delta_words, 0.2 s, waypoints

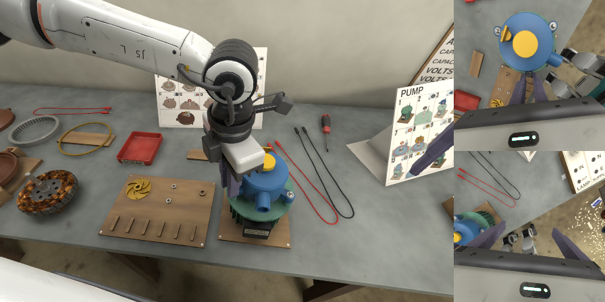R 351 253 147, 0 100 0, 70 0 -71, 128. L 7 379 238, 0 100 0, 46 0 -89, 18. Base. Head 15 48. Camera 561, 0 74 67, 100 0 0

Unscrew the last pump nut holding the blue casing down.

R right 0 L left 1 away 4 cw 27 B500500500 E501500
